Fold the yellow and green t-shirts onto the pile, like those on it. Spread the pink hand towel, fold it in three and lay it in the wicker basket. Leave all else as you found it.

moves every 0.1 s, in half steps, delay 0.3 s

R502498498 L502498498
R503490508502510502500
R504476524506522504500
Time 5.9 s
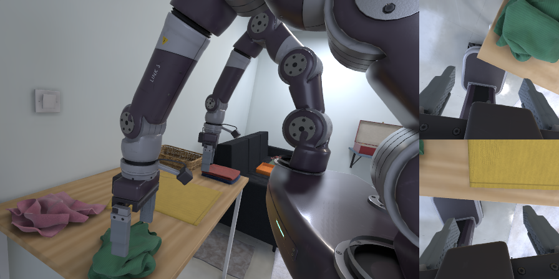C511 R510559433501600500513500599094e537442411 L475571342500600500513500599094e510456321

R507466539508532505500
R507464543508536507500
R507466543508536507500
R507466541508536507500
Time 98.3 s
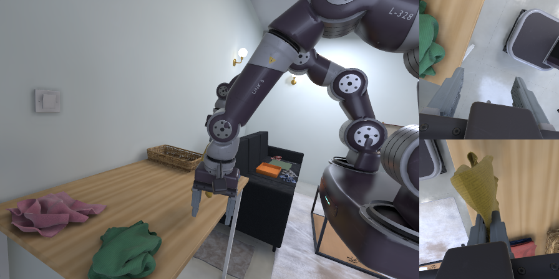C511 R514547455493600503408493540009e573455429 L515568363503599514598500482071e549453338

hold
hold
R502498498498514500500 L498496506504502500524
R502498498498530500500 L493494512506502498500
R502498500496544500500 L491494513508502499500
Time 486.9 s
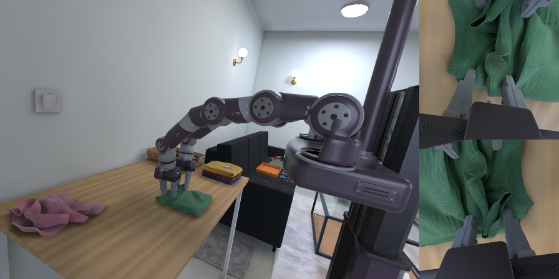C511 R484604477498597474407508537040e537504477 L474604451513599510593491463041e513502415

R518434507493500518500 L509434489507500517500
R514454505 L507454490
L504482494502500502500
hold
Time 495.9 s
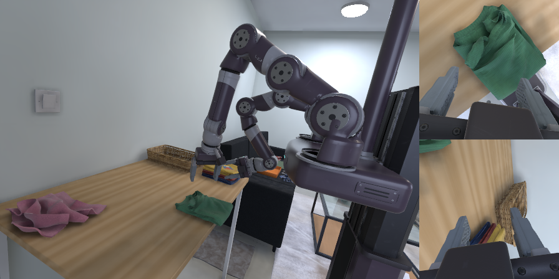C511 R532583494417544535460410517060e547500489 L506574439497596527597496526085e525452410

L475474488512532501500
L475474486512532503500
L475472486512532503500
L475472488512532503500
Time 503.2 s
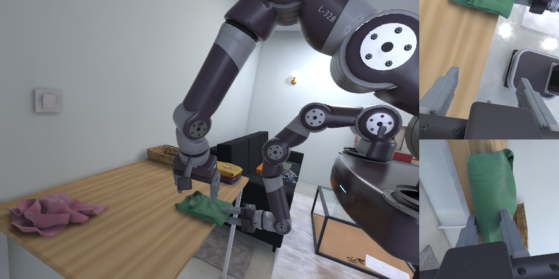C511 R533612443410523538479403509032e569533427 L504562378514589543595500470085e529450340

hold
R500498500500500500496
hold
R500498500500500500496
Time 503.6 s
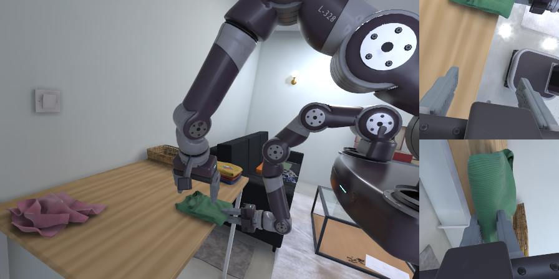C511 R533612443410523538479403509024e569533427 L504562378514589543595500470085e529450340

hold
R502498498500500500496
hold
R502500500500500500497
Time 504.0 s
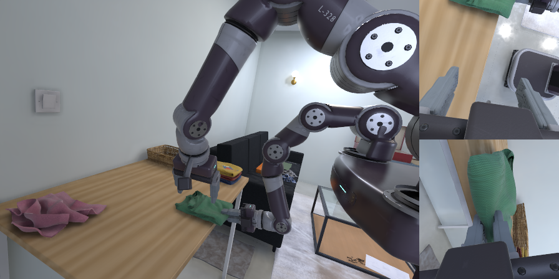C511 R533612443410523538479403509016e569532427 L504562378514589543595500470085e529450340

R502500500
R502498500500500500497
hold
hold
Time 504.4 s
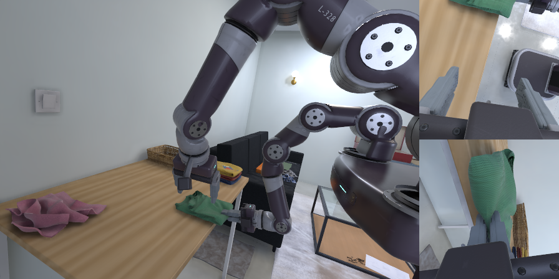C511 R533612443410523538479403509009e569533427 L504562378514589543595500470085e529450340

hold
hold
hold
hold
R500500500
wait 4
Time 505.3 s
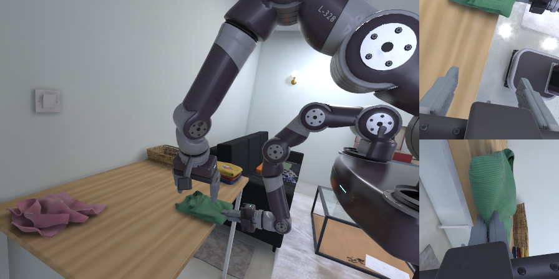C511 R533612443410523538479403509007e569533427 L504562378514589543595500470085e529450340

hold
R500482500500500498500
R498468500497500492500
R496458502493500485500
R492454503491500479500
R490450503492500477500
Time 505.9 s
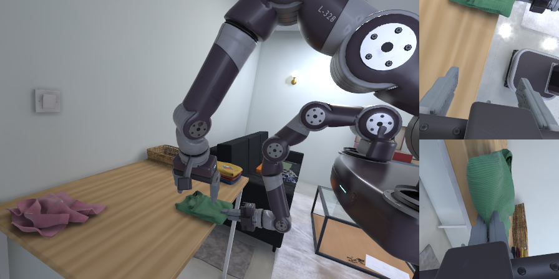C511 R533609443411525538477403510007e567528428 L504562378514589543595500470085e529450340

R490450503490500475500
R488450505488500475500
R485450507488500473500
R483452507490500473500
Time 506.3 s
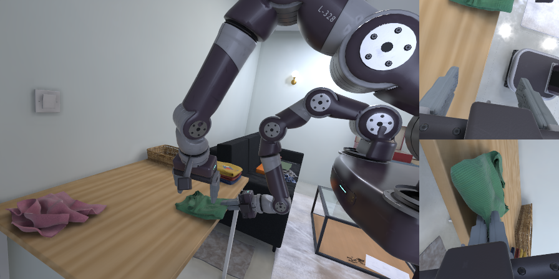C511 R531599444416542536462409516007e562509430 L504562378514589543595500470085e529450340

R483452507490500473500
R483450507488500473500
R483448507488500473500
R481450509488500473500
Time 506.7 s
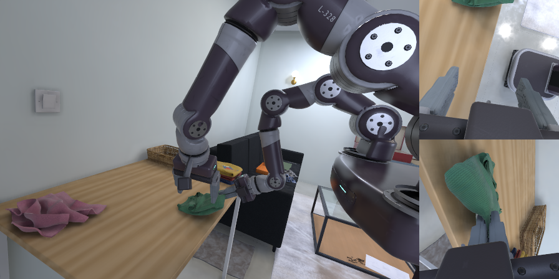C511 R527590445426559532445420523007e560487430 L504562378514589543595500470085e529450340

R479450509488500473500
R477450508488500471500
R477450508488500471500
R477450508486500471500
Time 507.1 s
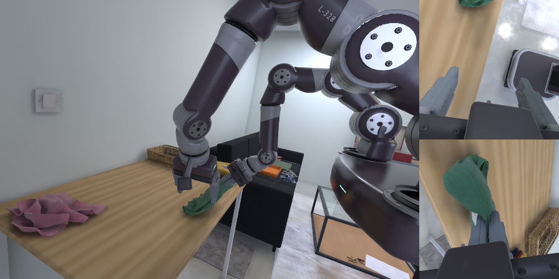C511 R523579447439575526431434529007e563467429 L504562378514589543595500470085e529450340

R479448509486500471500
R477444510488500471500
R475442510488500469500
R473440508486500469500
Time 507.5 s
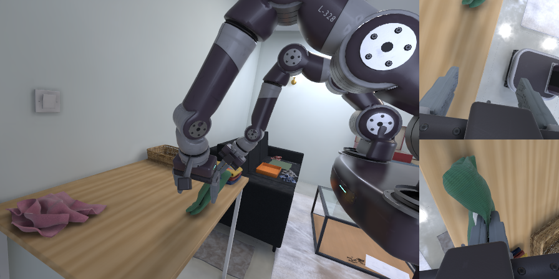C511 R519569449456588519419452534007e568454427 L504562378514589543595500470085e529450340

R475440508486500469500
R481446507488500473500
R488452505490500477500
R492458503491500481500
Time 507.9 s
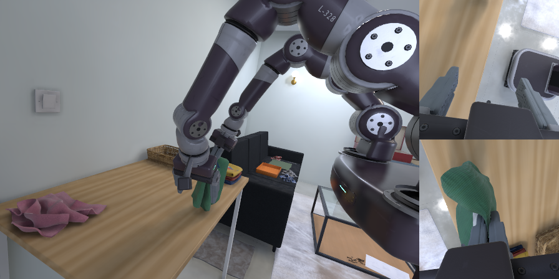C511 R513557451476597510411474538007e569449426 L504562378514589543595500470085e529450340

R494460504493500483500
R498474502495500490500
hold
hold
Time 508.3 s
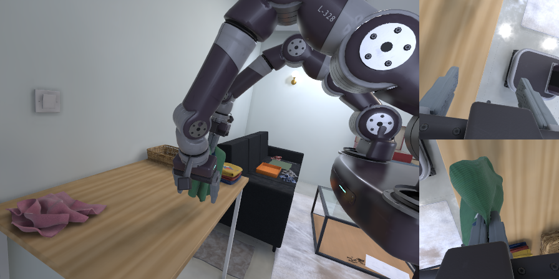C511 R510548452490599504408489539007e568449427 L504562378514589543595500470085e529450340

hold
R502498498
hold
hold
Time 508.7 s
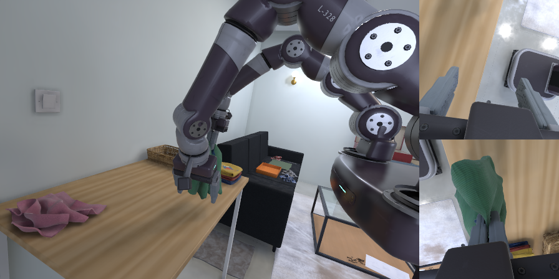C511 R510547453492600503408491539007e567450427 L504562378514589543595500470085e529450340

hold
hold
hold
hold
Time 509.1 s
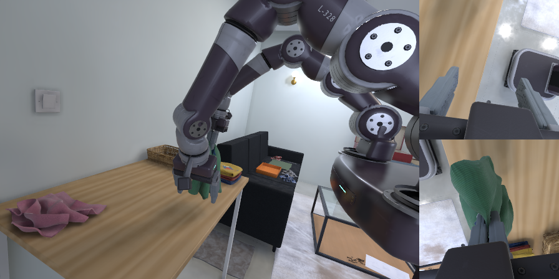C511 R510547453492600503408491539007e567450427 L504562378514589543595500470085e529450340

hold
hold
hold
hold
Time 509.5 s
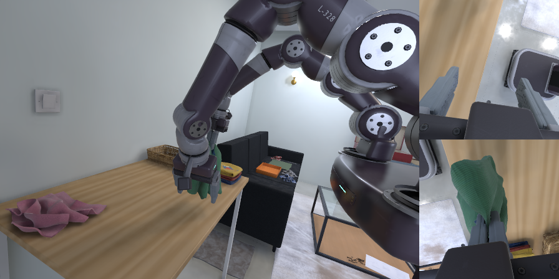C511 R510547453492600503408491539007e567450427 L504562378514589543595500470085e529450340

hold
hold
hold
hold
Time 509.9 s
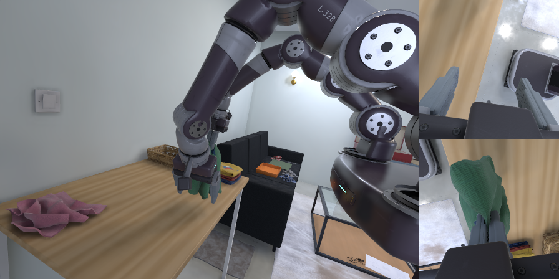C511 R510547453492600503408491539007e567450427 L504562378514589543595500470085e529450340

hold
hold
hold
hold
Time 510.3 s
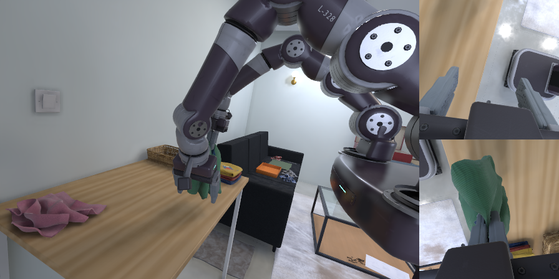C511 R510547453492600503408491539007e567450427 L504562378514589543595500470085e529450340

hold
hold
hold
hold
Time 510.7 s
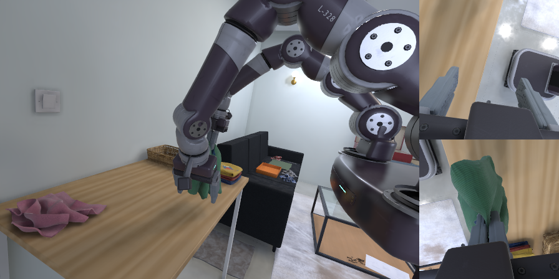C511 R510547453492600503408491539007e567450427 L504562378514589543595500470085e529450340

hold
hold
hold
hold
hold
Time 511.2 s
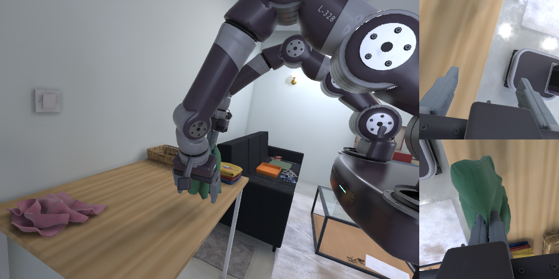C511 R510547453492600503408491539007e567450427 L504562378514589543595500470085e529450340

hold
R502498498498534500500
R502498498494570502500
R502498498492586503500
R502498500492586503500
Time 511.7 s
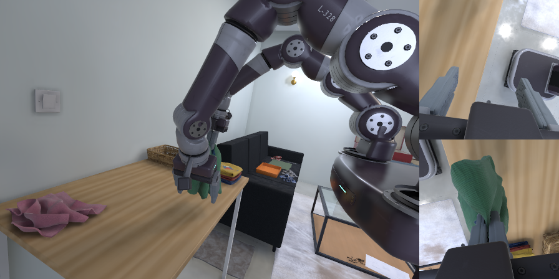C511 R510547453492600503408491539007e567450427 L504562378514589543595500470085e529450340

R502498500494586504500
R502498500494588504500
R502496498492588503500
R502496498492586503500
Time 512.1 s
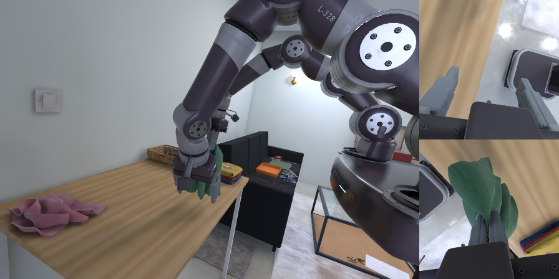C511 R510547453492600503449493586007e567450427 L504562378514589543595500470085e529450340

R502498498492586501500
R502498498492586501500
R502498498492586503500
R502498500494586504500
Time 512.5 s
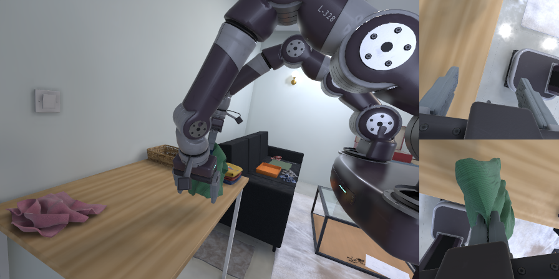C511 R510547453492600504509497600007e567450427 L504562378514589543595500470085e529450340

R502498500494588504500
R502498498492588503500
R502498498492586503500
R502498498492586503500
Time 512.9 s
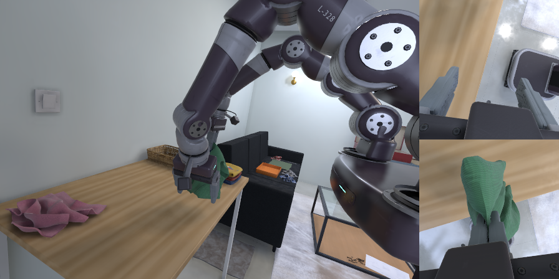C511 R510547453492600504565502576007e567450427 L504562378514589543595500470085e529450340

R502498498494586504500
R502498500494588504500
R502496500492588503500
R502496500492582503500
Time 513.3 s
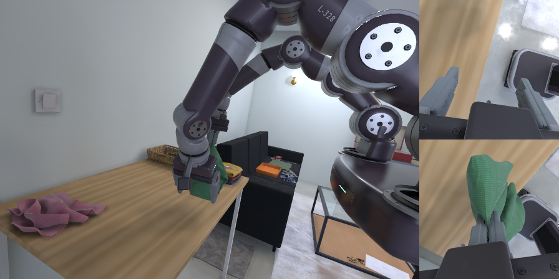C511 R510547452492600503597507523007e567450427 L504562378514589543595500470085e529450340

R502498498496552502500
R502498498
hold
hold
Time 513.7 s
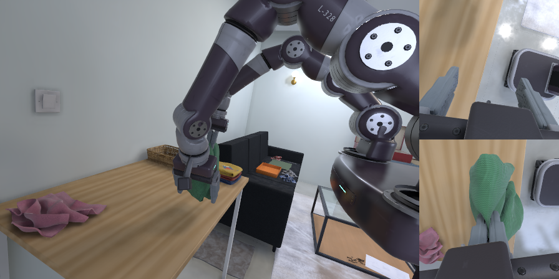C511 R510547453492600503593508464007e567450427 L504562378514589543595500470085e529450340

hold
hold
B500499500
B501494500
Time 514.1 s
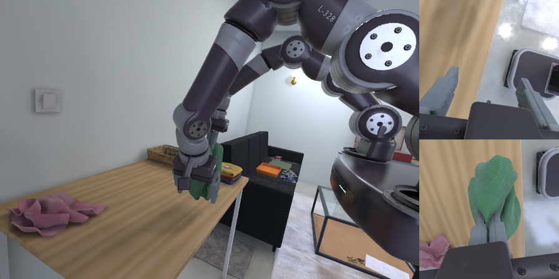C511 R510547452492600503592508461007e567450427 L504562378514589543595500470085e529450340

B503485500
B506475500
B508465500
B509457500
